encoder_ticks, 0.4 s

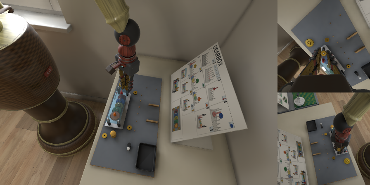R joints 3 30 39 83 0 29 -54, 605 -33 97, -1 0 -100, 77 -64 -1, 20. Torso joints 351. Base. Camera 661 -419 606, 0 57 -82, 99 8 6
2087,2388,2487,2988,2051,2377,1432,20,351,0,0,2048

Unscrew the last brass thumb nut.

2087,2388,2487,2989,2051,2377,1515,35,351,0,0,2048
